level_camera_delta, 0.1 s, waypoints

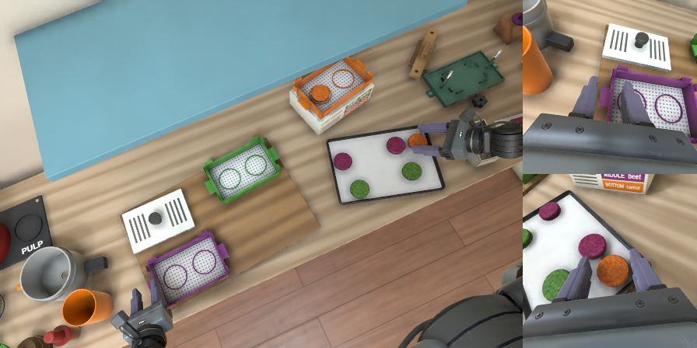R 367 925 424, -75 58 33, 40 0 91, 59. L -350 870 23, -36 59 72, 89 0 45, 36. Base. Camera 959, -8 94 34, 100 8 0

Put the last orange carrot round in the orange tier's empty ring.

R500506500501500500498 L500500500 B500500500
